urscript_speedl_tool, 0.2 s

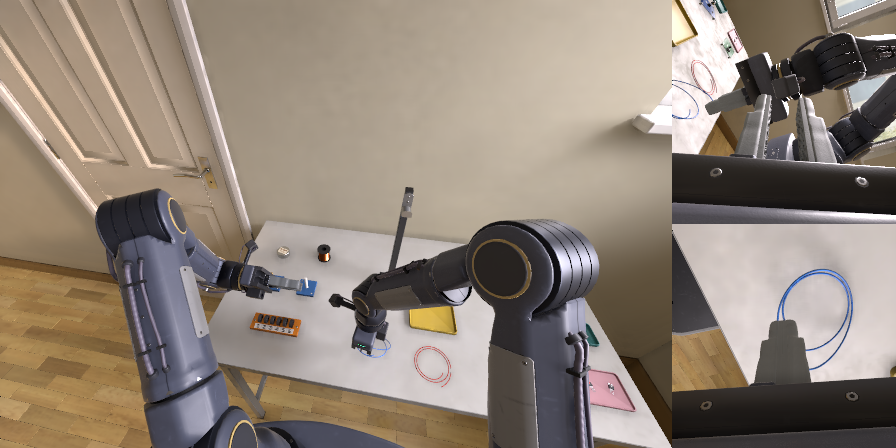R 77 700 312, 0 100 0, 36 0 93, 0. L -98 552 388, 98 0 -18, -8 -90 -43, 20. Base. Camera 1588, 0 67 74, 100 0 0

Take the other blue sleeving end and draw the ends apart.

speedl(in_tool([-0.012, 0.043, -0.160, 0.00, 0.00, 0.93]), a=5) # right
rq_move(254) # right
speedl(in_tool([-0.003, -0.006, 0.045, 0.00, 0.00, 0.00]), a=5) # left
rq_move(209) # left
set_base([0.000, 0.000, 0.00])
